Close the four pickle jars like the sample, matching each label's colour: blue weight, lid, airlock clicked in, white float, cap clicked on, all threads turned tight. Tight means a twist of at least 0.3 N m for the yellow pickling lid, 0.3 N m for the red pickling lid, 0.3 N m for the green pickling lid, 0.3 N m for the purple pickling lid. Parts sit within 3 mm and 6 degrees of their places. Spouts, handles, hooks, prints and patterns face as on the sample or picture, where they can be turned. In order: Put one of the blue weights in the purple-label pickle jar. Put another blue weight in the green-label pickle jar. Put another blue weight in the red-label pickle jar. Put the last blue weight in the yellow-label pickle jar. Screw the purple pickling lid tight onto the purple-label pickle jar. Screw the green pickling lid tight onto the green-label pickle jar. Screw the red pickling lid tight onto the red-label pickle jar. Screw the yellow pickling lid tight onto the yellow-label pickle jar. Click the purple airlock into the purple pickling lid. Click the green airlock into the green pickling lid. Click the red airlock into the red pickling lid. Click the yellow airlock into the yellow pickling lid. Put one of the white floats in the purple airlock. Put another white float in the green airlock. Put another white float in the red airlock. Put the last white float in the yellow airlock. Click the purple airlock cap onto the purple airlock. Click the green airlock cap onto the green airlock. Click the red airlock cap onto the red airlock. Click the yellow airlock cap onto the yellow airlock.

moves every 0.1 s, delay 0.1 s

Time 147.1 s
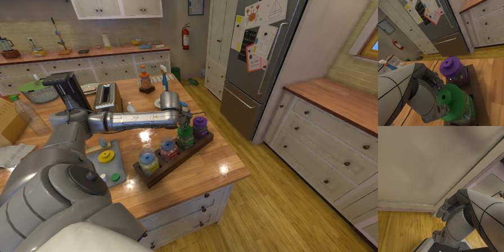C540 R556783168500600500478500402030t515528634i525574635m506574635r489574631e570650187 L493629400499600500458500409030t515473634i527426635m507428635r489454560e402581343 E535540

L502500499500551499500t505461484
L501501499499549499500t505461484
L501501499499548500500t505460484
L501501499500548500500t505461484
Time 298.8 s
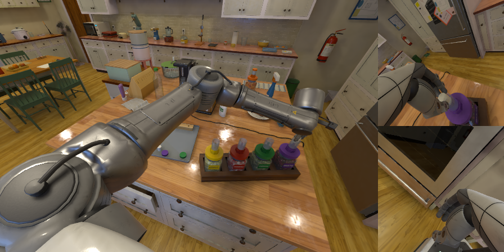C540 R555784167500600500478500403030t515528634i525574635m506574635r489574631e568650187 L618613365500600501420501440017t516466634i526434635m508432635r489453560e508550350 E535540

Lt500500499i500499500
Lt500501500i500499500m500499499
Li500499500m500499500
Lt499505500i500495500m500495500
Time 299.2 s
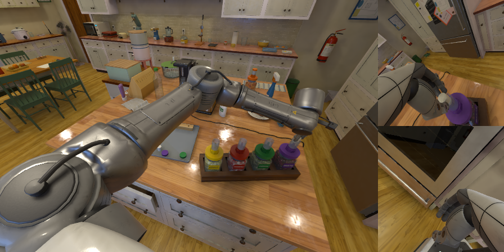C540 R555784167500600500478500403030t515528634i525574635m506574635r489574631e568650187 L618613365500600501420501440020t516468634i526432636m507431635r489453560e508550350 E535540

Lt499505500i500494500m500495500r500502505
hold
Li499498500m499499500r500501506
L497493500r500501506
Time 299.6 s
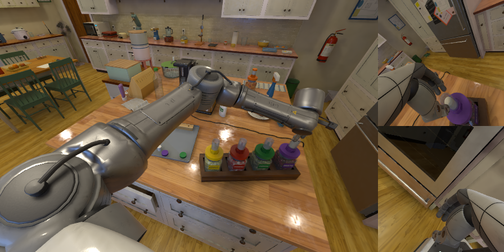C540 R555784167500600500478500403030t515528634i525574635m506574635r489574631e568650187 L618613365500600501420501440030t515472634i526426636m507426635r489455565e508550350 E535540

L494483501499499500500r500501505
L483477503499496500500r500501504
L465480506500492500500e474482514
L448486510500489500500
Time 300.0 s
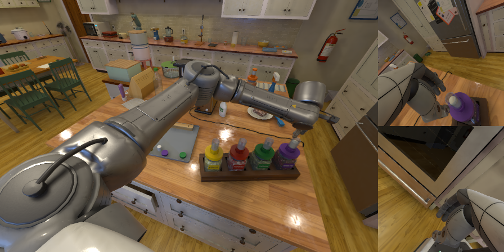C540 R554784168500600501478500403030t515528634i525574635m506574635r489574631e568650187 L614607366500600500422500437031t515473634i525426636m507426635r489456571e505547352 E535540

L438491512500487500500
L433495513499485500500
L432498513499484501500e447493516
L432500513499485501500e449492512
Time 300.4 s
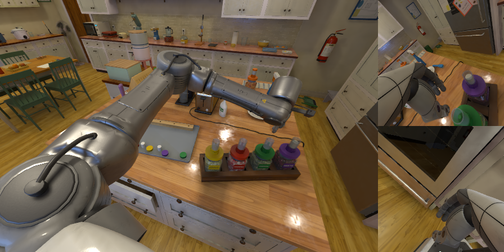C540 R555784167500600500478500402030t515528634i525574635m506574635r489574631e569650187 L590604370502600500436501423031t515473634i525426636m507426635r489456571e486542360 E535540

L432500512500485501500e449493509
L432500512500485501500e449495506
L432500512499485502500e449495503
L432500513499484501500e448495500
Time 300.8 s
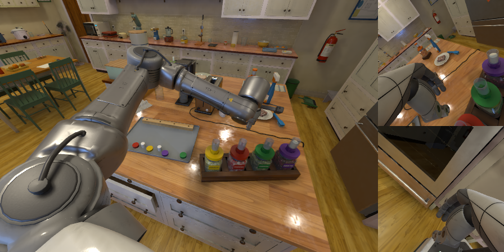C540 R555784167500600500478500403030t515528634i525574635m506574635r489574631e568650188 L563604375502600501453501412031t515473634i525426636m507426635r489456571e465540364 E535540

L433500513499484501500e449495497
L433500513500485501500e449495494
L432500513500485501500e448495491
Re501500500 L432503512499485501500e450495488
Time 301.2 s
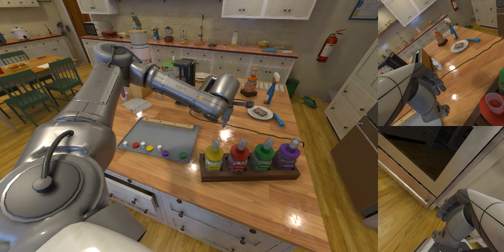C540 R555784167500600500478500403030t515528634i525574635m506574635r489574631e568650188 L536604381502600501473501404031t515473634i525426636m507426635r489456571e443537363 E535540

L433508512499485501500e453498486
Re502501498 L436516511500484501500e457502485
L440524511500484501500e463506486
L442532511499485501500e466509486
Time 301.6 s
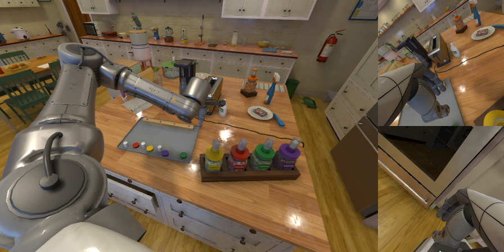C540 R555784168500600500478500402030t515528634i525574635m506574635r489574631e568650188 L510609386502600500494500400031t515473634i525426636m507426635r489456571e423536357 E535540

L443534510500485501500e468509486
L443534510500485501500e471508486
L443534509500485501500e476507487
L444534510500485501500
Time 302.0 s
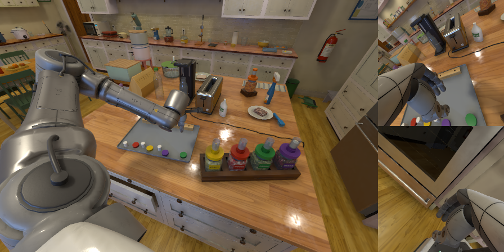C540 R555783167500600500478500402030t515528634i525574635m506574635r489574631e569650187 L487622390501600500515500401031t515473634i525426636m507426635r489456571e409539351 E535540

L445534510500485500500
L448531509500486500500
L454527507501488500500
L465521505501492500500
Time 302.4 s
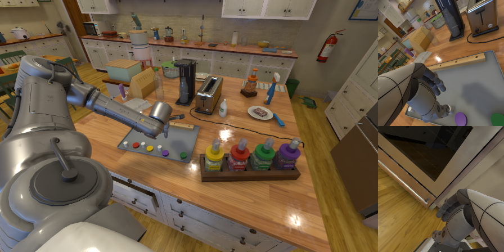C540 R555784168500600500478500403030t515528634i525574635m506574635r489574631e568650188 L465637395501600499535499406031t515473634i525426636m507426635r489456571e400542345 E535540

L474515504
L484508502500499501500
hold
L499499499
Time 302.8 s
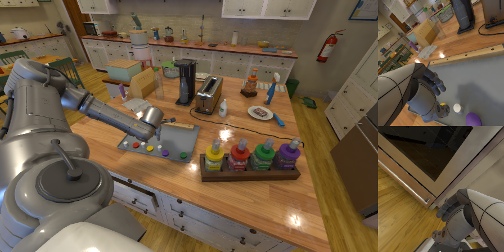C540 R556784168500600500478500402030t515528634i525574635m506574635r489574631e569650188 L455643396500600500540499408031t515473634i525426636m507426635r489456571e397544343 E535540

hold
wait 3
L502499498
hold
L502499498
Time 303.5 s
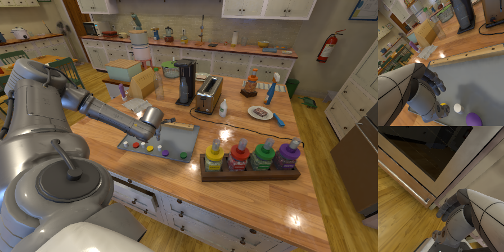C540 R555784168500600500478500402030t515528634i525574635m506574635r489574631e568650188 L455643396500600500540500408031t515473634i525426636m507426635r489456571e397544343 E535540

hold
hold
L500507497
L501516497
L501526497e509514508
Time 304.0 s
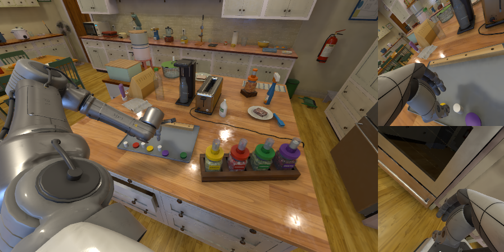C540 R555784168500600500478500403030t515528634i525574635m506574635r489574631e568650188 L455644396500600500540500408031t515473634i525426636m507426635r489456571e397545343 E535540

L501532497e510517509
L501533497e511519509
L500530497
L500522498
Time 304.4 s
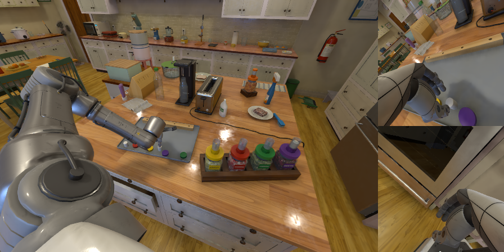C540 R555784168500600500478500402030t515528634i525574635m506574635r489574631e569650187 L456656395500600500540500408031t515473634i525426636m507426635r489456571e400551346 E535540

L500516498
L501507498
hold
hold
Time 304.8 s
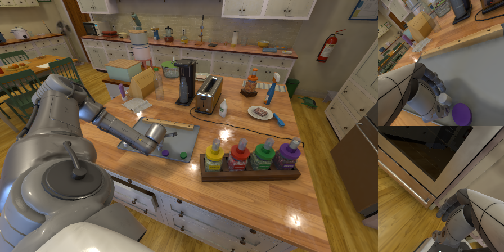C540 R555784167500600500478500403030t515528634i525574635m506574635r489574631e569650187 L456664395500600500540500408031t515473634i525426636m507426635r489456571e403556348 E535540

L500499499
Li500502500m500501501
Lt500497501i500506500m500504501
Lm500505500
Lt501496501i500506500m500506500
Lt501495500i500506500m500506500
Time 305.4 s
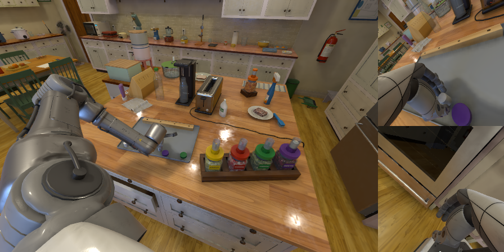C540 R555784168500600500478500403030t515528634i525574635m506574635r489574631e569650188 L456664395500600500540500408025t515471634i525431636m507429636r489456571e402556348 E535540

Lt501494500i500506500m500506500
Lt500499499i500506499m500501499
Lt501492498i500503499m500503498r500500499
Lt502484495i499505497m500506496r500500497
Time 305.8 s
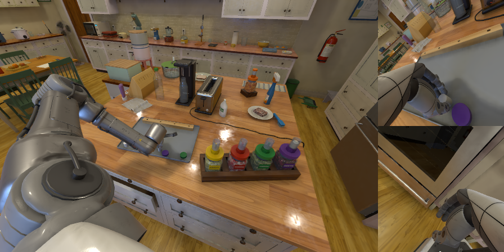C540 R555784168500600500478500403030t515528634i525574635m506574635r489574631e569650188 L456664395500600500540500408018t515469635i526436636m507434636r489456571e402556348 E535540

Lt502481494i498506497m500508497
L500497498t501486496i499506498m500506498r500500497
L500488498t501487496r500500497
L501476498t501487496i499507498m500508497r500500497
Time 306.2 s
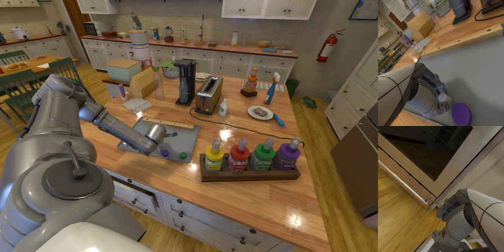C540 R555784168500600500478500403030t515528634i525574635m506574635r489574631e569650188 L456664395500600500540500408016t516466634i526435635m507434635r489456568e402556348 E535540

L507462497500503500500t501486497r500500497
L515453496501508500500t501486496i498508497r500499497
L529450492500513500500t501485496r500499497
L541450489500516500500t502482494i498509497m499509496r500499497e503479500
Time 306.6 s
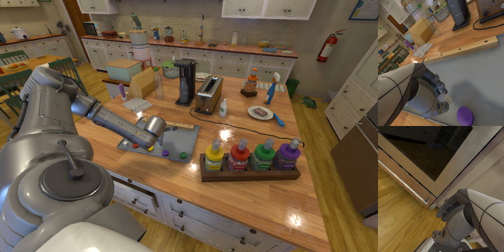C540 R556784167500600500478500402030t515528634i525574635m506574635r489574631e569650187 L458650394500600500536500407016t516467634i526435635m507434635r489456564e399549345 E535540

L548451488500517500500t502481494e509482504
L550453487500517500500t502481494r500499498e511484506
L550454487500517500500t502482494m500509496
L549454487500517500500t502482494r499499499
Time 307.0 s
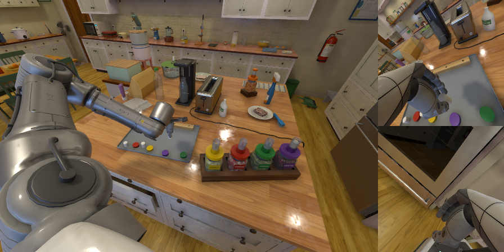C540 R555783168500600500478500402030t515528634i525574635m506574635r489574631e569650187 L476631391500600501513500401015t516466634i526435635m507434635r489455561e401541346 E535540

L551454486500517500500t501482494
L552455486500517500500t501482494
L554459485499517500500t501482494
L555463485500517500500t501482494e532486514
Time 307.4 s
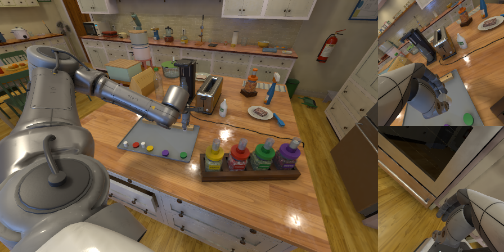C540 R555784168500600500478500403030t515528634i525574635m506574635r489574631e569650188 L497613386500600501489501401015t516466634i526435635m507434635r488454560e409536350 E535540

L559471485500517500500t501482494
L563480484500517499500t501482494
L565489483500517499500t501482494
L566493483500517499500t501482494
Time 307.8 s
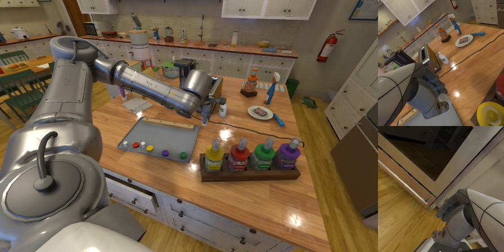C540 R555784168500600500478500402030t515528634i525574635m506574635r489574631e569650187 L521601380500600500466500406015t516466634i526435635m507434635r488454560e424533357 E535540

L566495482500517500500t501482494e555501513
L566495482500517499500t501482494e554501510
L566496482501517499500t501482494e553503507
L565496483500517499500t501482494e553505504
